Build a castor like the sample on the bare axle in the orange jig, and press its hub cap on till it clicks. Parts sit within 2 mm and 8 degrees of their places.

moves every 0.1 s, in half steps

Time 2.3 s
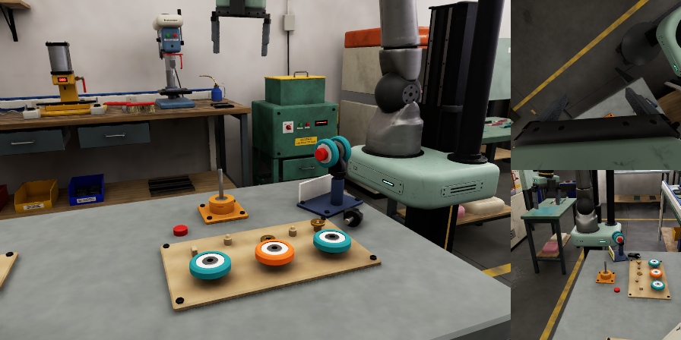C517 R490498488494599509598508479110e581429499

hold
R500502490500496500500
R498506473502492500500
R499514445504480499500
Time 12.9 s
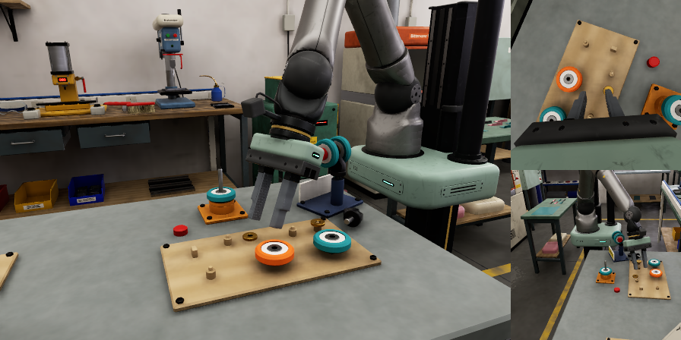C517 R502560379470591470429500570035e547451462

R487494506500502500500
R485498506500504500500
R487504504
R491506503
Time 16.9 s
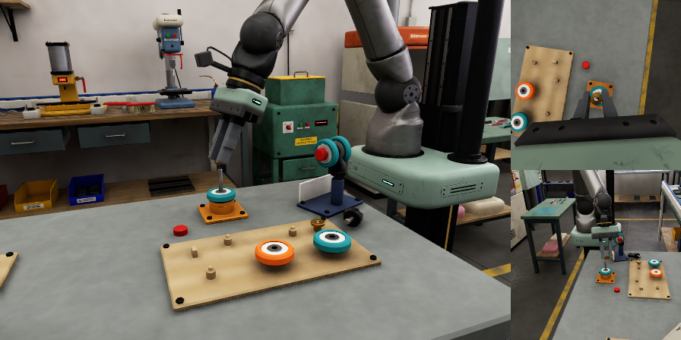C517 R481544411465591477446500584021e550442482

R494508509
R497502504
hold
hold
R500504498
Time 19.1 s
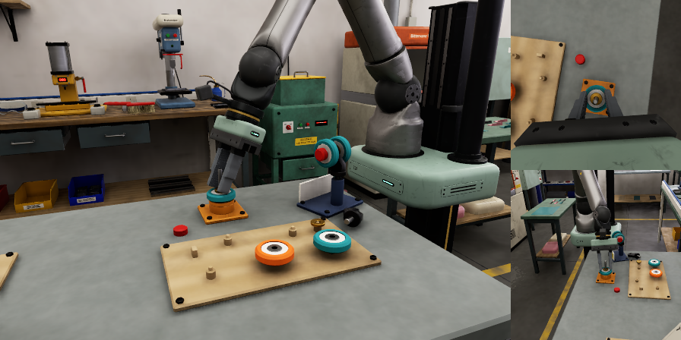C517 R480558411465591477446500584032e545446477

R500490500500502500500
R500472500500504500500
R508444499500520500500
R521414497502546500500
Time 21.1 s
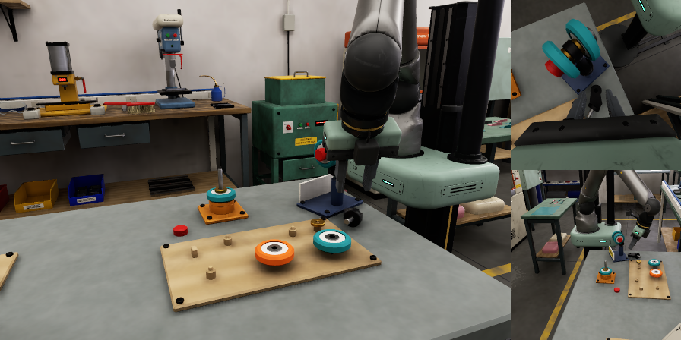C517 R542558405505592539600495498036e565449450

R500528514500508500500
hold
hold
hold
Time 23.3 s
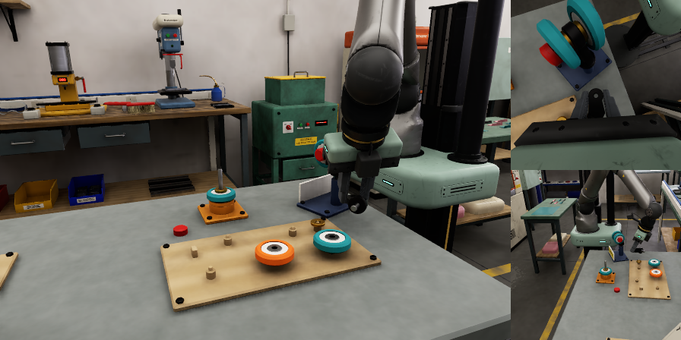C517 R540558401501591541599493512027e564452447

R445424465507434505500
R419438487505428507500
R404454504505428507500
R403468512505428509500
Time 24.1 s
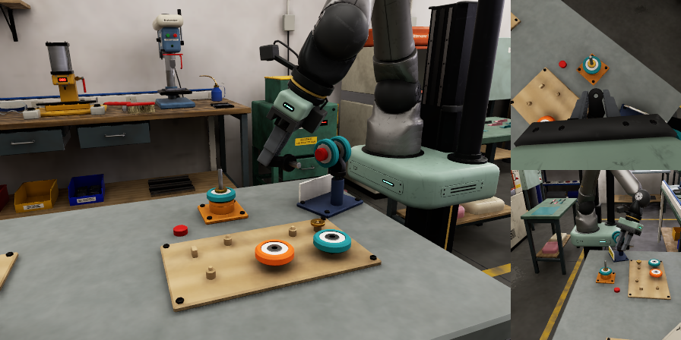C517 R500542405453586519535498594027e563444460

R397500532499434508500
R405506533497444508500
R431510527497466506500
R459512517498486502500
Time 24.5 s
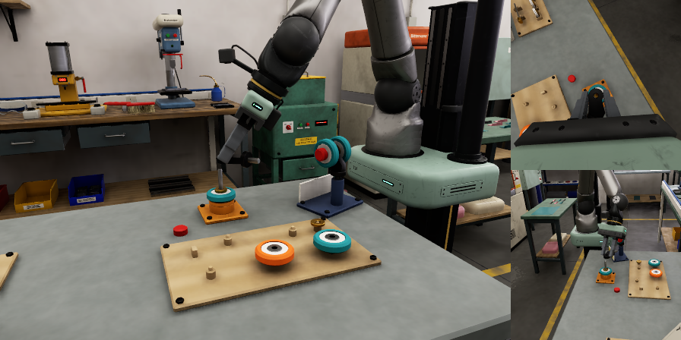C517 R483543412445584501501500600027e560441469

R483510507
hold
hold
R500500500
hold
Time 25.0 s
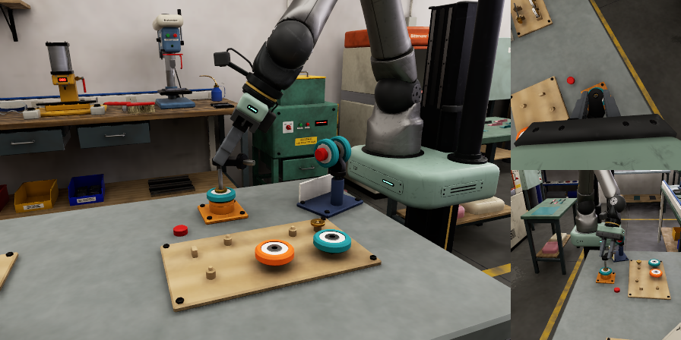C517 R482544412445584500501500600027e559441470

R500504500e503502492
R500510498
R500514498
R500518500
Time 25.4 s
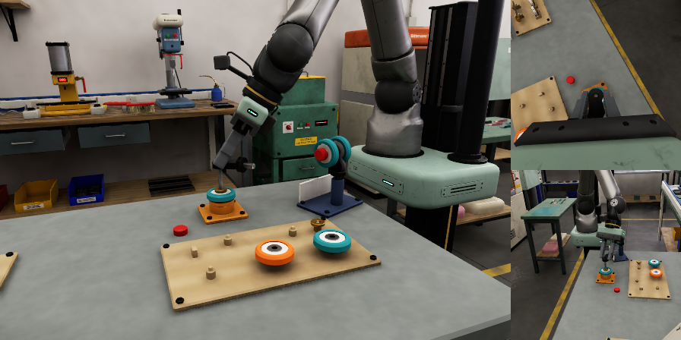C517 R482546412446584500501500600027e559442468

R500532500
R500542500
R500540500
R500528500
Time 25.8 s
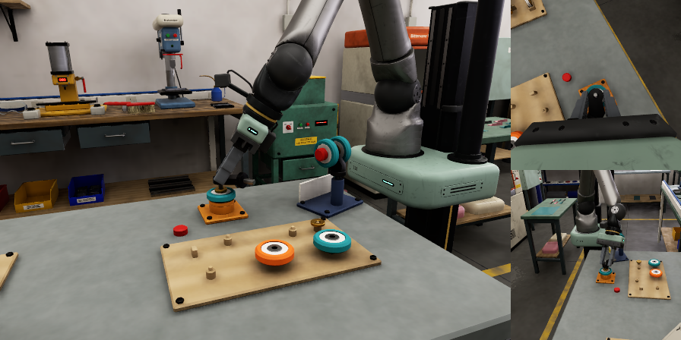C517 R482554412446584500501500600027e556444464

R500516500
hold
hold
hold
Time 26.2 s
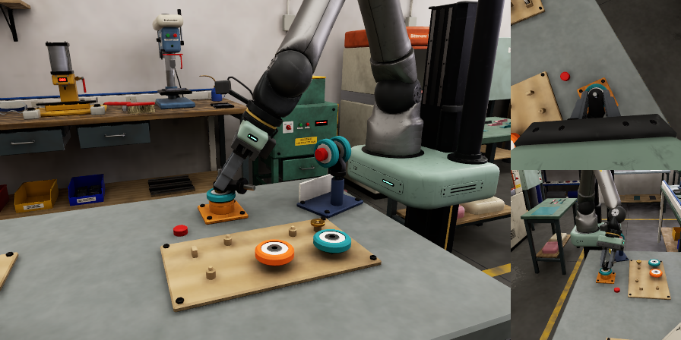C517 R482556412445584500501500600027e556445463

R500500500500500500511
hold
hold
hold
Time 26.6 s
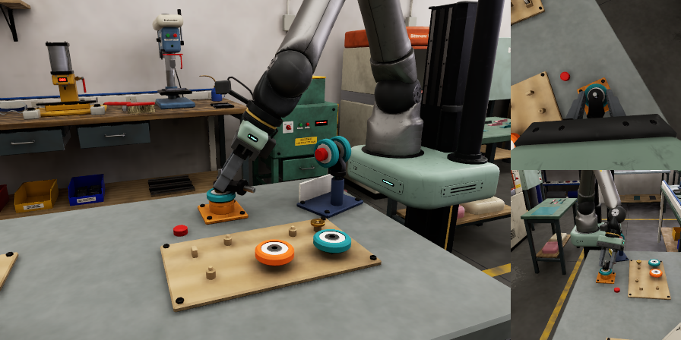C517 R482556412445584500501500600038e556445463

R500492500500498500500
R500478500
R507464495500492498500
R516452488501480494500
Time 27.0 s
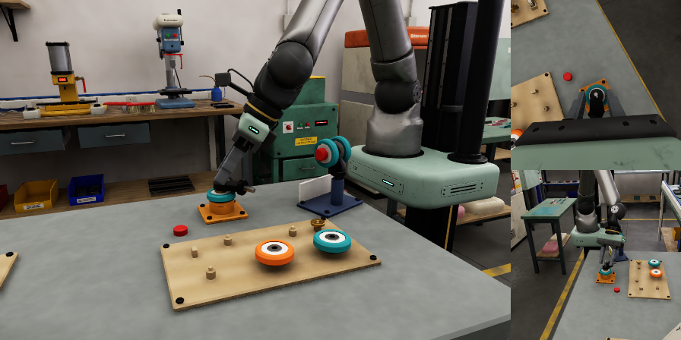C517 R482552412446584498497500600038e557443466

R538458476502464490500
R567478460504450488500
R583498449504444487500
R588510448507440485500
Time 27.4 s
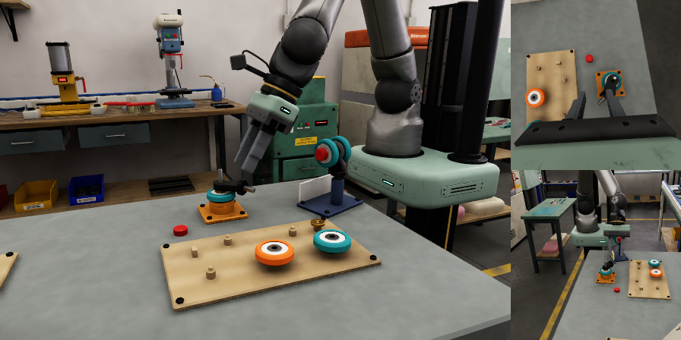C517 R495546403456588483464500593038e559439474

R587520450509438485500
R590526448508438487500
R587532452508444489500
R578538458508454491500
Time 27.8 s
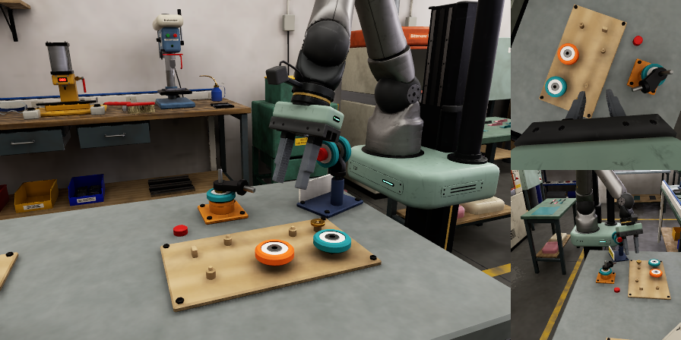C517 R514551392475593474426499568038e554442475

R556536469507470493500
R531530483
R515520492
hold
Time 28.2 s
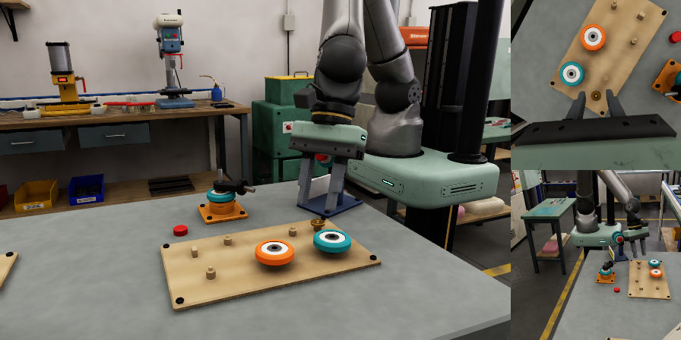C517 R523558387481595474418500557038e551445470

hold
hold
R500518502501498496497
R501536504503498494500
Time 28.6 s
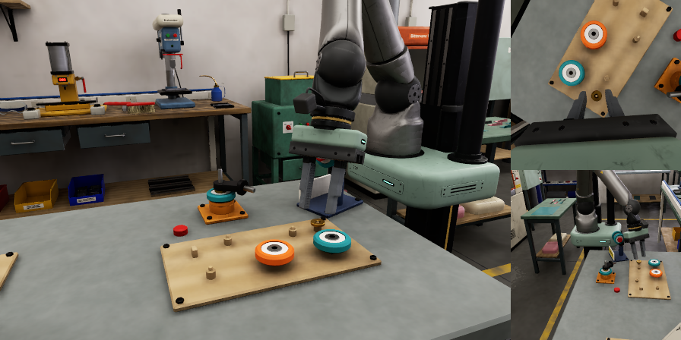C517 R523560387483595474418501557035e550446470

R499536504503500496500
R502524500
R500514500
hold
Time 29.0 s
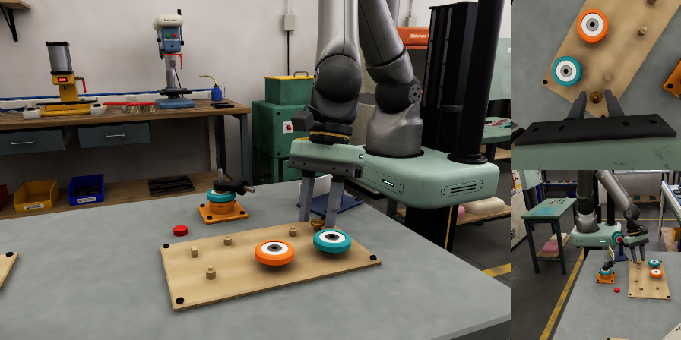C517 R523565388484595475418501557035e547448468

hold
R500500500500500500478
hold
hold
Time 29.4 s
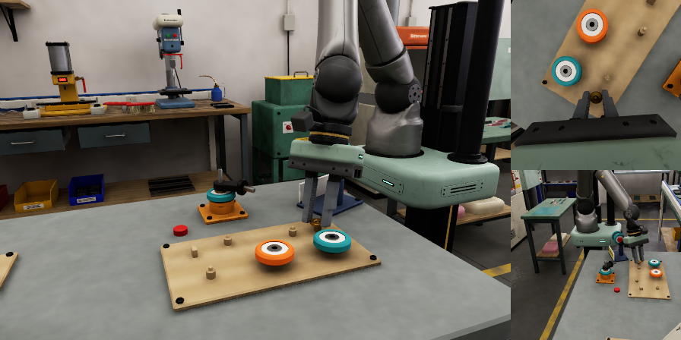C517 R523565388484595475418501557022e547448468

hold
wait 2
R500482500
R498462502500502500500
R484440510502508498500
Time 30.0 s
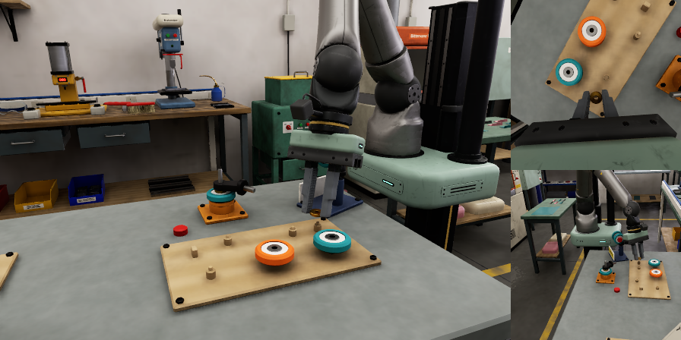C517 R522560388484596475418501558022e548447470

R469426517505512497500
R451428528505516497500
R433442536507520497500
R420460541507520495500
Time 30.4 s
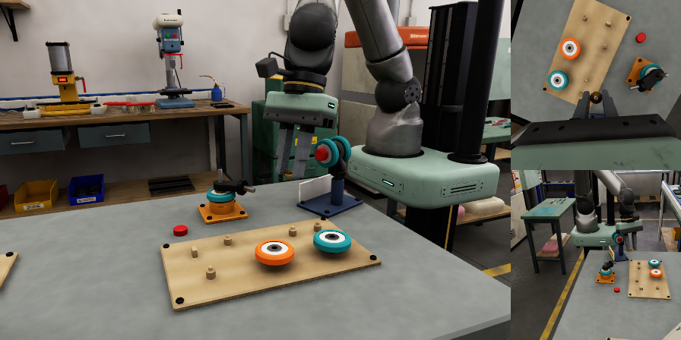C517 R510545395484597481427501568022e549443478

R414474544507520495500
R413488546505520497500
R413496546505518497500
R416504545505516497500
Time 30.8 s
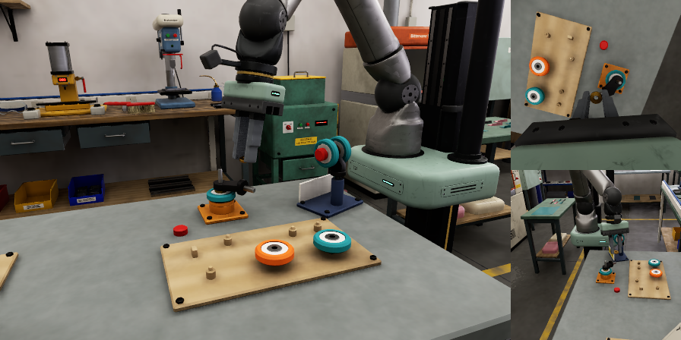C517 R491543406485598487437501578022e544445482

R424512540504514499500
R447514528502508500500
R469514515
R487510506
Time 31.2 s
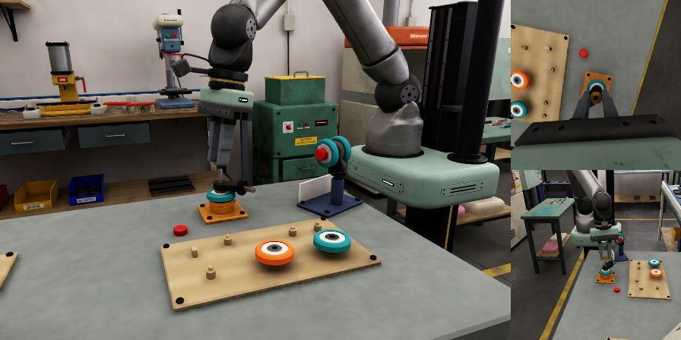C517 R481546411485598489442500581022e538449484

R498504502500500500500
hold
hold
R500504498
R500508498
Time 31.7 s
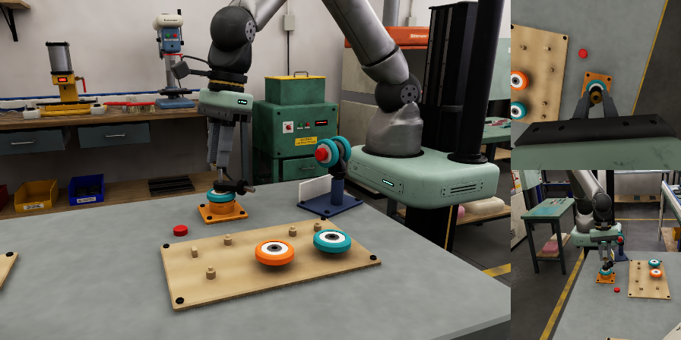C517 R481546411485598489442500581022e538449484

R500512500
R502514500
R500522500e500504490
R500530500
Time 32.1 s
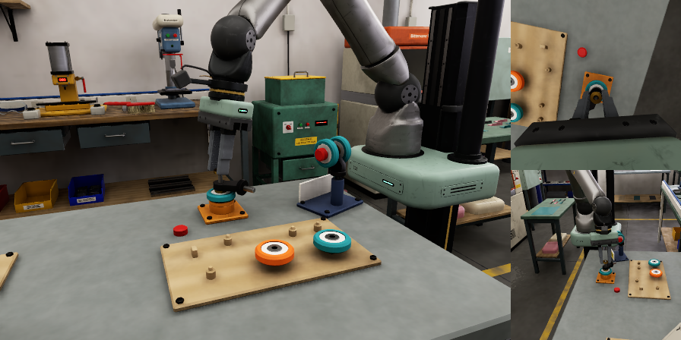C517 R481551411485598489442500581022e537450483

R500528500
R500520500
R500512500
hold
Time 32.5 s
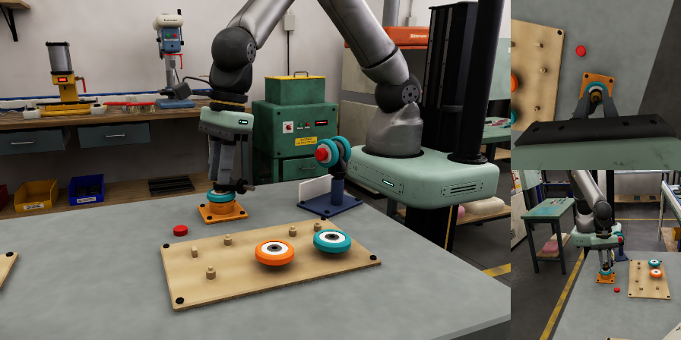C517 R481554411485598489441500581022e536451481

hold
R500500500500500500511
hold
hold
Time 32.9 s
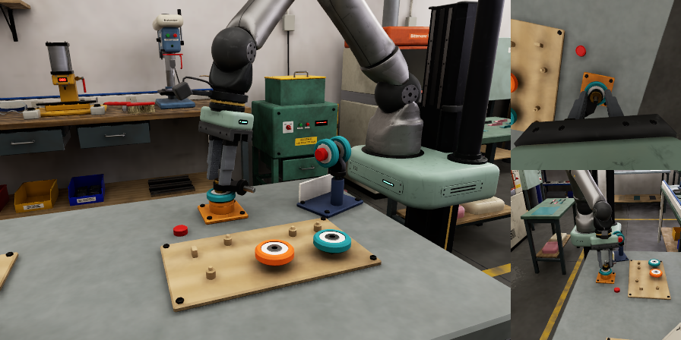C517 R481554411485598489441500581033e536451481

hold
R500498500
R500482500
R502464498500498502500
R514448486497494504500
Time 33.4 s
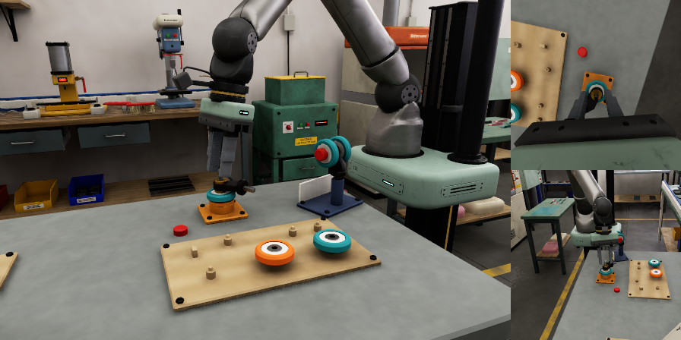C517 R482549411484598489441500580033e537450482

R529440472495492505532
R550456454495488507500
R569480436493486507500
R577500430493484507500
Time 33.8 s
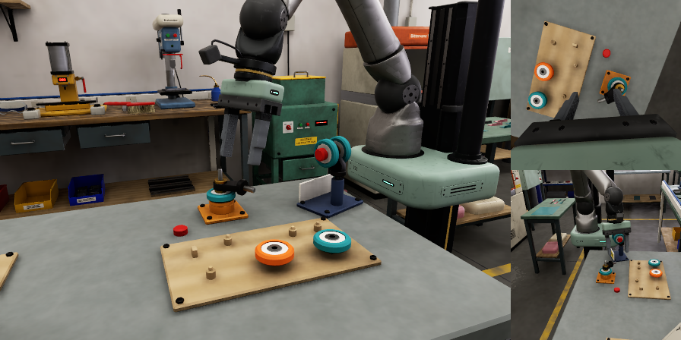C517 R494541399480596482433500574065e544445481

R576510432490484509500
R576516432490484509500
R576520432490482509500
R574528433491484507500
